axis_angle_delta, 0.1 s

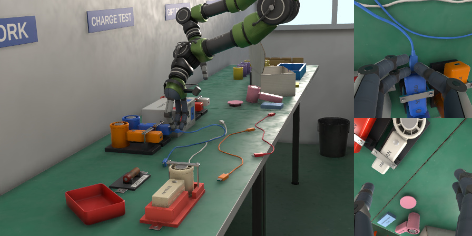R 605 -230 949, 0 0 -100, 71 -70 0, 126, tips 0 -75 146, 12 74 147, -12 74 147. L 522 251 861, 0 17 -99, 18 97 16, 5, tips 0 10 142, 12 -15 146, -12 -10 145. Base. Camera -28 1644 1263, 35 -90 -24, -93 -35 -5

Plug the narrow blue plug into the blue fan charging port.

right position: 0.0 0.0 0.0
left position: -0.1 0.0 0.0; rotation: -0.71 -0.20 0.68 1.5; gripper: 1.1; thumb: 0.0 0.3 0.0; index: 0.0 -0.1 0.0; middle: 0.0 -0.5 0.1
